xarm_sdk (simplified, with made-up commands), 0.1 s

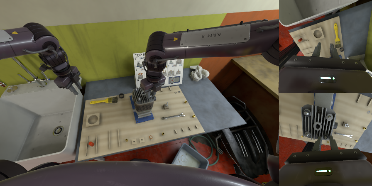R 474 -39 1044, 1 0 -100, 54 -84 0, 27. L 477 362 1053, 0 0 -100, 99 -13 0, 30. Base. Head 3 52. Camera 132 6 1496, 61 3 -79, 5 -100 0
right.set_servo_cartesian([474.1, -38.7, 1043.6, 179.8, -0.6, 32.7])
right.set_gripper_position(207)
left.set_servo_cartesian([477.1, 362.4, 1052.5, -179.9, -0.1, 82.8])
left.set_gripper_position(231)
base.move(0.0, 0.0, 0.0)
head.move(3.0, 52.0)

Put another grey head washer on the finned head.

right.set_servo_cartesian([471.4, -54.5, 1066.9, 179.8, -0.5, 32.7])
right.set_gripper_position(230)
left.set_servo_cartesian([476.7, 362.4, 1052.7, -179.9, -0.2, 82.8])
base.move(0.0, -0.1, 0.0)
head.move(2.9, 52.0)
